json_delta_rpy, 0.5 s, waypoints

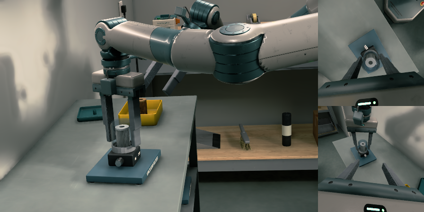R 655 -100 168, 59 47 -65, 62 -78 0, 89. L 746 51 82, 0 0 -100, -78 63 0, 69. Camera 675 1282 520, -2 -96 -28, -100 4 -7

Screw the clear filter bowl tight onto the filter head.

{"right": {"position": {"x": 0.3, "y": -0.3, "z": -0.2}}, "left": {"position": {"x": -0.2, "y": -0.7, "z": 0.3}, "rotation": {"roll": 0.0, "pitch": -0.1, "yaw": 1.3}, "grip": 0.13}}
